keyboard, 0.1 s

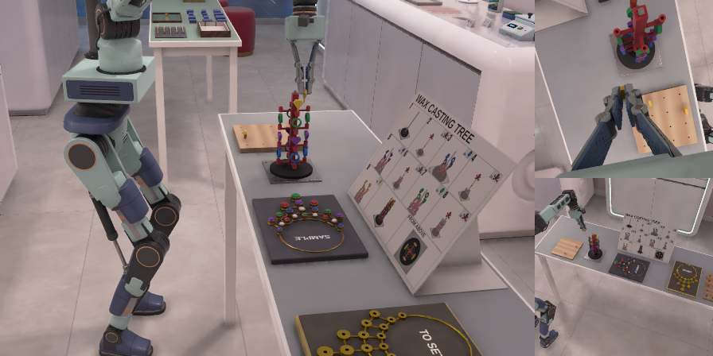R 114 456 1520, 5 96 -26, -99 0 -17, 7. Base. Camera 658, 1 43 90, 100 -3 0

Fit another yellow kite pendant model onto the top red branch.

> d2 r9 s20
